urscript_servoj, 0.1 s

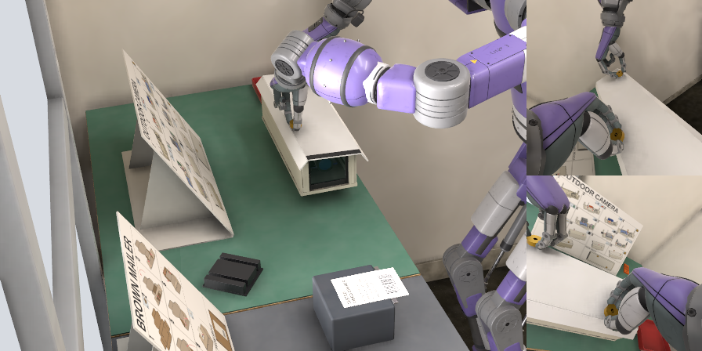R joints 108 64 -88 137 50 -89 89, 435 -209 126, 0 0 -100, 96 -27 0, 18, tips 15 29 124, 24 63 125, 6 62 125, -10 40 63. L joints 105 24 -81 77 107 -67 -45, 528 -19 126, -1 1 -100, 5 100 1, 17, tips 14 -30 124, 24 -63 126, 6 -62 125, -10 -40 63. Torso joints 462. Base. Camera 907 1471 959, -17 -83 -53, -97 24 -6
servoj([1.8777, 1.1203, -1.5409, 2.3835, 0.8728, -1.5476, 1.5498]) # right
rq_move(208) # right
set_thumb([0.015, 0.029, 0.124]) # right
set_index([0.024, 0.063, 0.125]) # right
set_middle([0.006, 0.062, 0.125]) # right
set_ring([-0.010, 0.040, 0.063]) # right
servoj([1.8340, 0.4167, -1.4156, 1.3408, 1.8738, -1.1707, -0.7791]) # left
rq_move(209) # left
set_thumb([0.014, -0.030, 0.124]) # left
set_index([0.024, -0.063, 0.126]) # left
set_middle([0.006, -0.062, 0.125]) # left
set_ring([-0.010, -0.040, 0.063]) # left
set_torso([0.462])
set_base([0.000, 0.000, 0.0000])

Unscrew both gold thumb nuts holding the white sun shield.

servoj([1.8722, 1.2636, -1.5321, 2.3539, 0.9754, -1.1975, 1.0492]) # right
rq_move(247) # right
set_thumb([0.017, 0.045, 0.120]) # right
set_index([0.023, 0.055, 0.124]) # right
set_middle([0.006, 0.057, 0.123]) # right
set_ring([-0.010, 0.040, 0.061]) # right
servoj([1.8958, 0.5191, -1.5295, 1.5845, 1.6166, -0.9397, -0.1555]) # left
rq_move(248) # left
set_thumb([0.016, -0.043, 0.120]) # left
set_index([0.023, -0.055, 0.123]) # left
set_middle([0.006, -0.056, 0.123]) # left
set_ring([-0.010, -0.040, 0.060]) # left
set_base([0.000, 0.000, 0.0002])
